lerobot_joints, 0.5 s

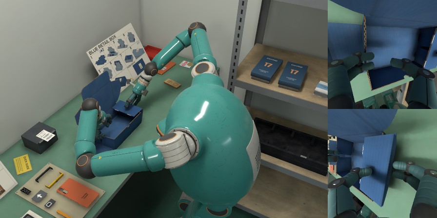R joints 91 95 -99 125 -92 21 -38, 452 -240 69, 38 49 -78, 4 -85 -52, 42, tips 0 -30 130, 12 29 130, -12 29 131. L joints 81 34 -54 93 -103 80 -33, 486 -39 72, 1 -37 -93, -22 -90 36, 32, tips 0 25 130, 12 -24 131, -12 -24 130. Torso joints 444. Base. Camera -188 1023 1201, 26 -73 -63, -95 -33 -1
{"right_j1.pos": 91.2, "right_j2.pos": 95.1, "right_j3.pos": -99.0, "right_j4.pos": 124.8, "right_j5.pos": -92.4, "right_j6.pos": 20.8, "right_j7.pos": -38.4, "right_grip.pos": 33, "right_thumb_x.pos": 0.0, "right_thumb_y.pos": -30.1, "right_thumb_z.pos": 129.6, "right_index_x.pos": 11.5, "right_index_y.pos": 28.8, "right_index_z.pos": 130.3, "right_middle_x.pos": -11.5, "right_middle_y.pos": 29.0, "right_middle_z.pos": 131.0, "left_j1.pos": 80.7, "left_j2.pos": 33.8, "left_j3.pos": -54.4, "left_j4.pos": 93.1, "left_j5.pos": -102.7, "left_j6.pos": 80.2, "left_j7.pos": -33.4, "left_grip.pos": 25, "left_thumb_x.pos": 0.0, "left_thumb_y.pos": 24.9, "left_thumb_z.pos": 129.6, "left_index_x.pos": 11.5, "left_index_y.pos": -23.9, "left_index_z.pos": 130.8, "left_middle_x.pos": -11.5, "left_middle_y.pos": -24.2, "left_middle_z.pos": 130.4, "t1.pos": 444.4, "forward.pos": 0.0, "left.pos": 0.0, "turn_left.pos": 0.0}

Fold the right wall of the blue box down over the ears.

{"right_j1.pos": 92.5, "right_j2.pos": 91.8, "right_j3.pos": -97.0, "right_j4.pos": 127.7, "right_j5.pos": -111.9, "right_j6.pos": 29.3, "right_j7.pos": -16.3, "right_grip.pos": 33, "right_thumb_x.pos": 0.0, "right_thumb_y.pos": -30.3, "right_thumb_z.pos": 129.3, "right_index_x.pos": 11.5, "right_index_y.pos": 29.1, "right_index_z.pos": 130.1, "right_middle_x.pos": -11.5, "right_middle_y.pos": 28.9, "right_middle_z.pos": 131.1, "left_j1.pos": 80.4, "left_j2.pos": 33.7, "left_j3.pos": -54.3, "left_j4.pos": 92.7, "left_j5.pos": -102.6, "left_j6.pos": 79.9, "left_j7.pos": -33.8, "left_grip.pos": 27, "left_thumb_x.pos": 0.0, "left_thumb_y.pos": 25.6, "left_thumb_z.pos": 129.5, "left_index_x.pos": 11.5, "left_index_y.pos": -26.3, "left_index_z.pos": 132.0, "left_middle_x.pos": -11.5, "left_middle_y.pos": -25.1, "left_middle_z.pos": 132.3, "t1.pos": 444.1, "forward.pos": 0.0, "left.pos": 0.0, "turn_left.pos": 0.0}
